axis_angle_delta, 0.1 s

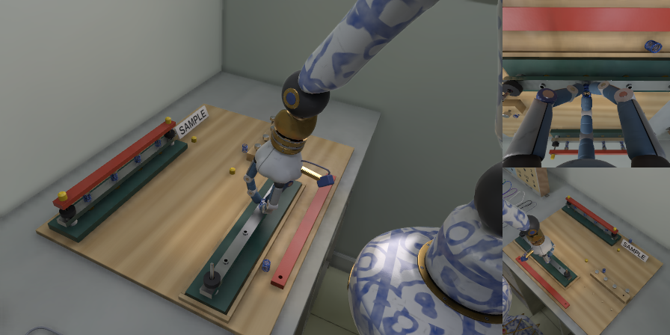R 430 -18 74, 19 0 -98, 48 87 9, 10, tips 0 -13 146, 12 6 146, -11 7 146. Base. Camera 246 485 564, 32 -73 -61, -89 -44 6

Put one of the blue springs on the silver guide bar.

position: 0.0 0.0 -0.2; gripper: 0.0; thumb: 0.0 0.5 -0.3; index: -0.6 -0.4 -0.3; middle: 0.6 -0.3 -0.3
base: 0.0 0.0 0.0
